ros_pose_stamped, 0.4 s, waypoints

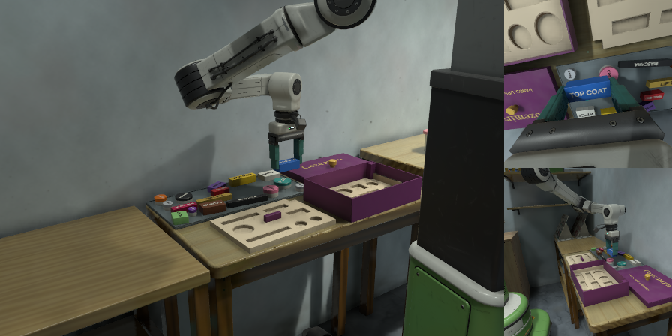R 705 -47 104, 0 -1 -100, -22 98 0, 75. Base. Camera -523 523 535, 89 -33 -31, -36 -93 -2
pose: {position: {x: 0.7053, y: -0.0473, z: 0.1039}, orientation: {x: 0.109, y: -0.994, z: 0.003, w: 0.001}}
gripper: {position: 0.0748}
base: {forward: 0.0000, left: 0.0000, turn_left: 0.000}

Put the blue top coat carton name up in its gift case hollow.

pose: {position: {x: 0.6229, y: -0.1903, z: 0.1130}, orientation: {x: 0.109, y: -0.994, z: 0.003, w: 0.002}}
gripper: {position: 0.0730}
base: {forward: 0.0002, left: 0.0000, turn_left: 0.000}
